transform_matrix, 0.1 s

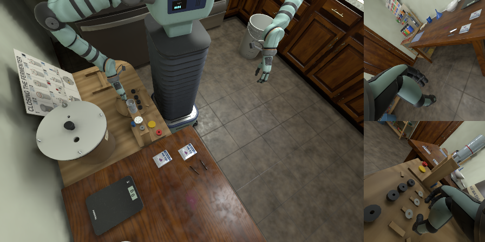R 154 -403 22, 0 0 -100, 100 10 0, 19, tips 14 17 90, 14 61 91, 5 37 62. L 411 288 223, 0 0 -100, -97 26 0, 32, tips 13 -17 104, 17 -61 105, 3 -62 105. Base. Camera 780 -352 868, -38 23 -90, 38 92 7
right matrix: -0.099 0.995 -0.004 0.154 0.995 0.099 -0.001 -0.403 -0.001 -0.004 -1.000 0.022; gripper: 0.019; thumb: 0.014 0.017 0.090; index: 0.014 0.061 0.091; middle: 0.005 0.037 0.062
left matrix: -0.261 -0.965 -0.003 0.411 -0.965 0.261 -0.001 0.288 0.002 0.003 -1.000 0.223; gripper: 0.032; thumb: 0.013 -0.017 0.104; index: 0.017 -0.061 0.105; middle: 0.003 -0.062 0.105
base: 0.000 0.000 0.000

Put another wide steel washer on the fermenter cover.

right matrix: -0.125 0.992 -0.008 0.153 0.992 0.125 -0.002 -0.398 -0.001 -0.008 -1.000 0.015; gripper: 0.020; thumb: 0.013 0.017 0.090; index: 0.014 0.062 0.091
left matrix: -0.261 -0.965 -0.003 0.411 -0.965 0.261 -0.002 0.288 0.002 0.002 -1.000 0.223; gripper: 0.033; thumb: 0.013 -0.016 0.104
base: 0.000 0.000 0.001
